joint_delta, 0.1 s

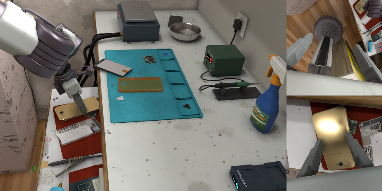R joints 39 33 -70 80 -54 -51 136, 487 -230 19, 26 -13 -96, -42 -91 1, 56. L joints 120 1 -89 128 -71 24 -139, 305 -31 448, 0 0 -100, 0 -100 0, 104. Torso joints 812. Camera -53 -856 676, 66 45 -60, 59 -81 5

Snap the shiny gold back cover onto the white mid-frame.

R496492489471533513474501 L499501497492499502490500 T499
